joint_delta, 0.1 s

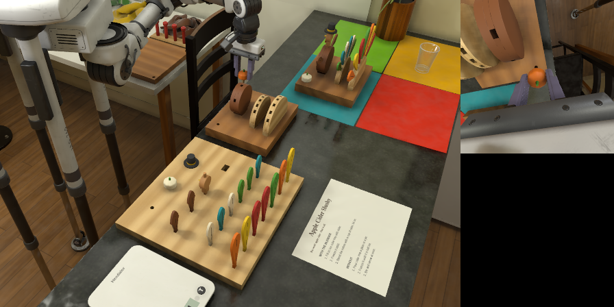R joints -75 104 71 117 69 100 65, 628 91 114, -1 0 -100, -92 38 1, 32. Torso joints 688. Base. Camera 691 -1056 844, -6 73 -68, 99 10 2

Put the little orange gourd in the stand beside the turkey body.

R498476537507543479510468 B500500500
